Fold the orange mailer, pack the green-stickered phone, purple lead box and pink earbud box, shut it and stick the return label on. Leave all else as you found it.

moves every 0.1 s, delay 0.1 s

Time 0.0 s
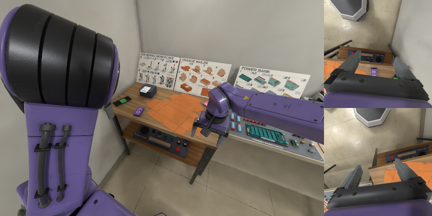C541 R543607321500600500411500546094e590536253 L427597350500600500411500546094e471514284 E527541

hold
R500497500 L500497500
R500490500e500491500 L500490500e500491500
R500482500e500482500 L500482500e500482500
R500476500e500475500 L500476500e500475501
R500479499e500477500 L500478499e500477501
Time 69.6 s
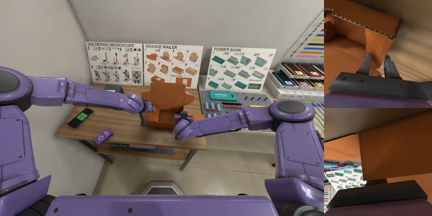C551 R529644353515555582402501518002e595575299 L481643358524583550403523509037e412544299 E500552

L495508504510499525500
L495507504509500524494
L493506504508500522500
L493505504507500518493
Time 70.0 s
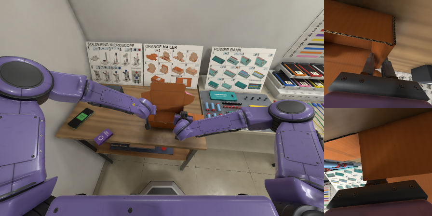C551 R529644353516555582402501518002e595575299 L479644359504581558400498509023e422542301 E500552

L493505504504500513500
L493505504502499508490
L494505503500498505490
L494505503500498502500
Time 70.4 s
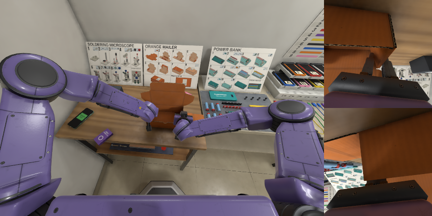C551 R529644353515555582402501517002e595575300 L478644359496577563402485511025e428541301 E500552

L496505503499497498500e495506502
L496505502499497493500
L497505502498497490490
L498504502498498489490
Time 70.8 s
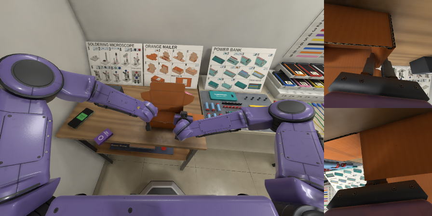C551 R529643353515555582402501517002e595575300 L478644360500578563401492511020e423542301 E500552

L499505502499498493490
L499505502499498497492
L500505502499498500493
L500505502499499501493
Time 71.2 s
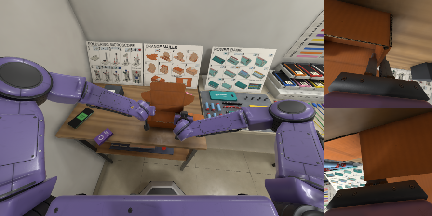C551 R529643353515555582402501518002e595575300 L478644360507578562401501510013e419543301 E500552

L500505502500499501493
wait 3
L500505502500499501508
hold
L500506502
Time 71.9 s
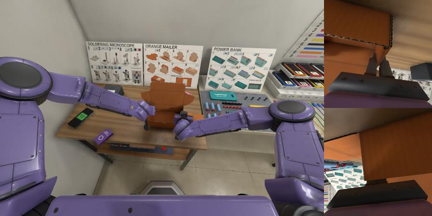C551 R529643353515555582402501518002e595575300 L478644360506578562400501509014e420543301 E500552

L501512502
L501520503
L501526504499500501500
L501528504499500502500
